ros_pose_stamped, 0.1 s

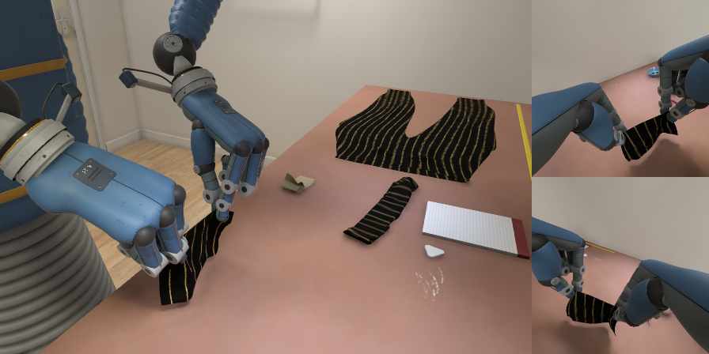R 595 -45 136, 4 32 -95, 100 7 7, 0, tips 25 60 199, 31 82 200, 11 72 101, -18 69 90. L 595 103 135, 6 -24 -97, -100 0 -6, 0, tips 19 -60 198, 33 -77 199, 11 -72 101, -18 -69 90. Camera 952 -403 521, -42 78 -46, 88 47 0
right_pose: {position: {x: 0.5946, y: -0.0453, z: 0.1364}, orientation: {x: -0.670, y: -0.724, z: -0.133, w: 0.093}}
right_gripper: {position: 0.0000}
right_thumb: {thumb_x: 0.0249, thumb_y: 0.0602, thumb_z: 0.1993}
right_index: {index_x: 0.0311, index_y: 0.0819, index_z: 0.1999}
right_middle: {middle_x: 0.0110, middle_y: 0.0722, middle_z: 0.1009}
right_ring: {ring_x: -0.0184, ring_y: 0.0689, ring_z: 0.0903}
left_pose: {position: {x: 0.5951, y: 0.1025, z: 0.1350}, orientation: {x: 0.699, y: -0.703, z: 0.110, w: 0.064}}
left_gripper: {position: 0.0000}
left_thumb: {thumb_x: 0.0189, thumb_y: -0.0599, thumb_z: 0.1984}
left_index: {index_x: 0.0326, index_y: -0.0771, index_z: 0.1985}
left_middle: {middle_x: 0.0110, middle_y: -0.0721, middle_z: 0.1013}
left_ring: {ring_x: -0.0184, ring_y: -0.0693, ring_z: 0.0901}

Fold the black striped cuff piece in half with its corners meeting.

right_pose: {position: {x: 0.6176, y: -0.0457, z: 0.1135}, orientation: {x: -0.676, y: -0.720, z: -0.097, w: 0.123}}
right_thumb: {thumb_x: 0.0278, thumb_y: 0.0759, thumb_z: 0.1951}
right_index: {index_x: 0.0324, index_y: 0.0721, index_z: 0.1971}
right_middle: {middle_x: 0.0110, middle_y: 0.0717, middle_z: 0.1017}
right_ring: {ring_x: -0.0191, ring_y: 0.0681, ring_z: 0.0900}
left_pose: {position: {x: 0.6181, y: 0.1023, z: 0.1123}, orientation: {x: 0.704, y: -0.699, z: 0.078, w: 0.098}}
left_thumb: {thumb_x: 0.0277, thumb_y: -0.0786, thumb_z: 0.1933}
left_index: {index_x: 0.0334, index_y: -0.0680, index_z: 0.1951}
left_middle: {middle_x: 0.0110, middle_y: -0.0719, middle_z: 0.1012}
left_ring: {ring_x: -0.0184, ring_y: -0.0689, ring_z: 0.0904}
